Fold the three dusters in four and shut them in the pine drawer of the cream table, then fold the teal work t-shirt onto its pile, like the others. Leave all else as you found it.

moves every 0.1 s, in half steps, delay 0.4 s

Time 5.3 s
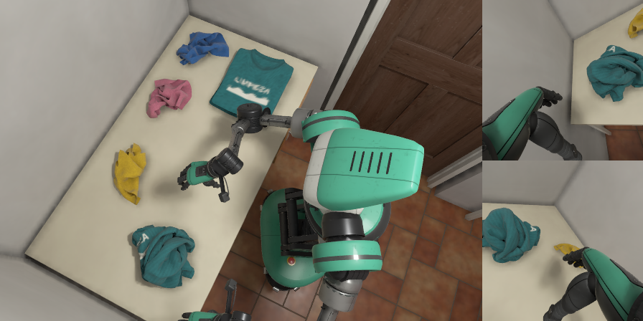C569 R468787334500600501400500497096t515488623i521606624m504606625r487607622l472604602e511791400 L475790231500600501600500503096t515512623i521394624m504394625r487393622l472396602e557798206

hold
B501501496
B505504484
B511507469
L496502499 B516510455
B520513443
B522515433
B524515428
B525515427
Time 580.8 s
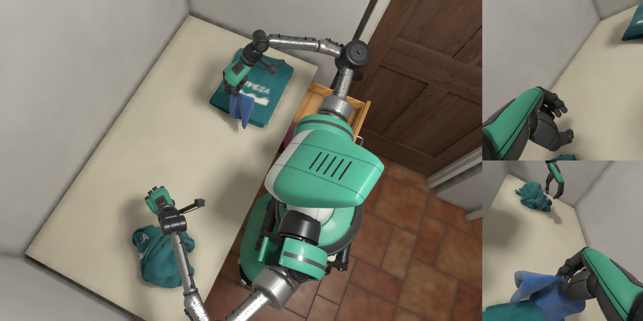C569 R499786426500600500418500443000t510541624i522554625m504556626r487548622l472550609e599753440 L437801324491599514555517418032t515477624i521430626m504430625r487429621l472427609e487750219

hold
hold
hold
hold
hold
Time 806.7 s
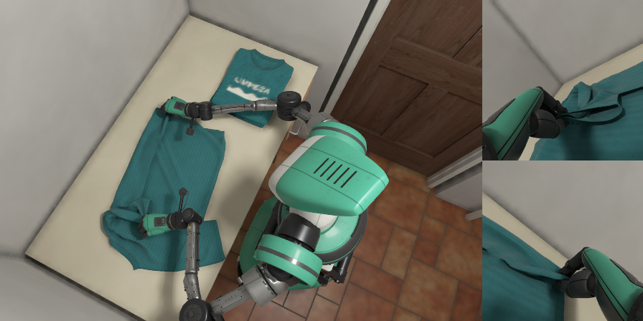C569 R424840429456588516417453529000t514542625i521553626m506552626r488547621l472549610e551803421 L412836308450586495586550510000t516452622i523445627m503454625r487453622l472451609e472785232

L500498500
hold
hold
hold
hold
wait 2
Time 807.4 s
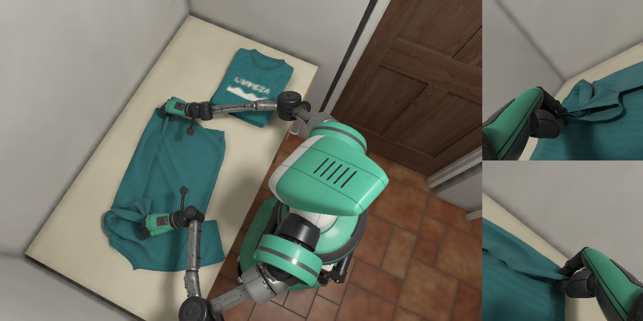C569 R424840429456588515416453529000t514542625i521553626m506552626r488547621l472549610e551804421 L415836308451587492586550514000t516452622i523445627m503454625r487453622l472451609e472786233

L500502500500498500500i495528487
Rt504529486i499485493m499494496r499505501l499504500 L498506499t502480489i496520491m501503496r500495500l499496501e496496505
Rt502505496i500502498m498507499r499514501l499514501 L497510500t500503498i498502497m500489499r499485501l498489501
Rt501484500i500514500m499512500r500517500l500517500 L497510500t498521502i497488500m500477502r499481501l500479500
Rt501480500i499517500m499516500r500517500l501517500 L500510500t497525503i496485499m501483501r500481500
R501500498t500480500i500514499r501511500l501509499 L500508500t499523503i497485499m502486501r501490499
Rt500492500i500505499l501506499 Lt500509501i498494499m501494500l501495499
Lt500501500i499499500m500497500
Rt500501500
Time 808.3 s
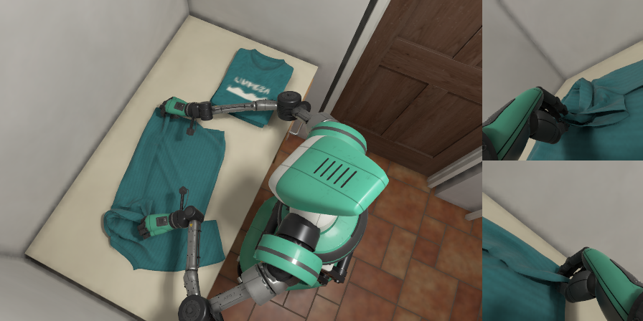C569 R424840429456588515416453529012t515535624i521562626m504562625r487562622l471564610e551804421 L414838308451587491585550515011t516464623i523439626m503437626r486436623l471435610e472786234

hold
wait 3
R513498510 L516498502
R528498519 L534498505
R544496525e542490527 L550496507502498501500
R552492524 L555492506
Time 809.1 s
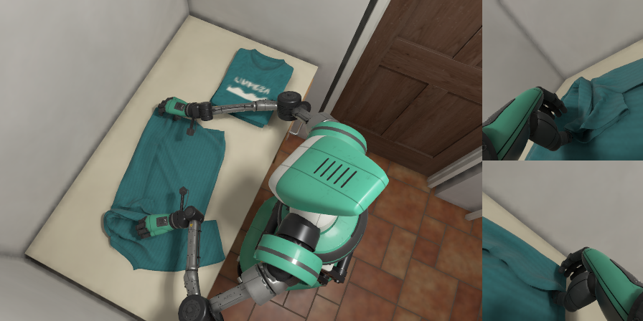C569 R424840429456588515416453529033t515523624i521571625m504571625r488570622l473573609e551804420 L414839308451587491585550515032t515477624i521430626m504430625r487430622l473427609e472786234

R552486514498500496500 L546488499500500497500
R547478500497500490500 L530484493500502493500
R544468491495498486500 L520474487502504491500
R546458485495498484500 L514464485502504491500
R548454483495498484500 L510460487500502490500
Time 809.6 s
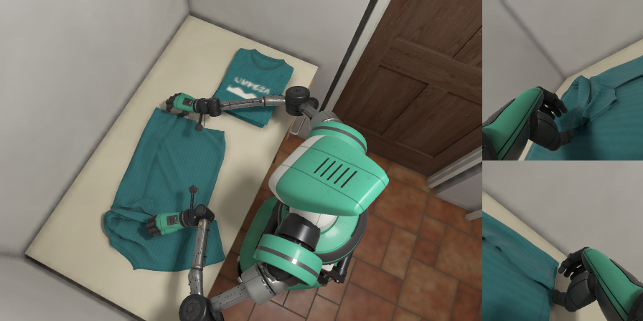C569 R433839434456588515416453529033t515523624i521571625m504571625r488570622l473573609e559802425 L425838309451587492585550516032t515477624i521430626m504430625r487430622l473427609e472788234

R549456481495498484500 L506458489500502490500
R547460480496498485500 L500460490502504491500e507470478
R546464475495498486500 L497462490502504491500
R546468472496498489500 L493464490500504490500
R547470470496496489500 L492464487500504490500
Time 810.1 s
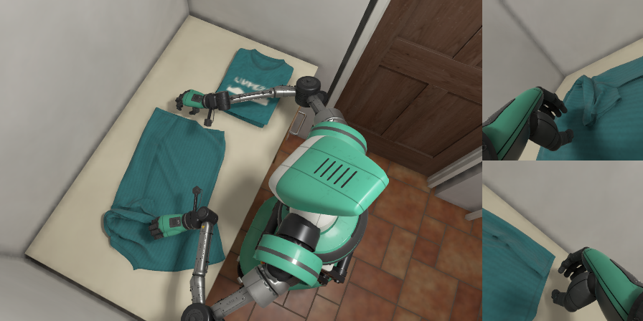C569 R446830431467594511411465530033t515523624i521571625m504571625r488570622l473573609e568795432 L429830306458590493589543514032t515477624i521430626m504430625r487430622l473427609e474784229

R547472470497496488500 L489464484500504490500
R547472467497498488500 L488464483500504490500
R548476463497498488500e521478508 L484464481500504490500
R548478463496498489500e520476507 L484464481502504491500
R537482470497498490500 L488472483502504491500
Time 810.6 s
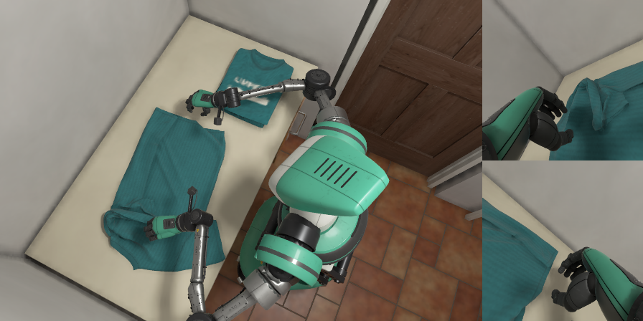C569 R458822424475597508408474529033t515523624i521571625m504571625r488570622l473573609e575789435 L428821304465593496593536511032t515477624i521430626m504430625r487430622l473427609e476777223

R527488478498498493500 L490480487
R514494488 L493490492
L497496498
R500500500 L500498500
hold
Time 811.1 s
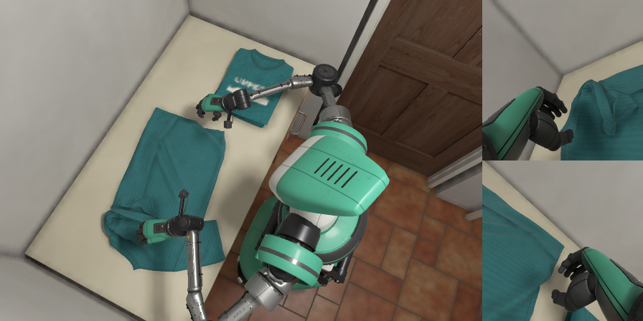C569 R471816415485599505405484528033t515523624i521571625m504571625r488570622l473573609e581784437 L425812299473596498596527508032t515477624i521430626m504430625r487430622l473427609e480773218

Li500499500
Lt515494500i501490501m500495501r500499500
Lt539476493i502465497m500477504r499488502l498496500
Lt549456478i505441482m500444496r498465500l494483498
Lt534443462i505445474m500431479r496440485l491467490
Lt501442456i503470480m501451478r496445476l491461481
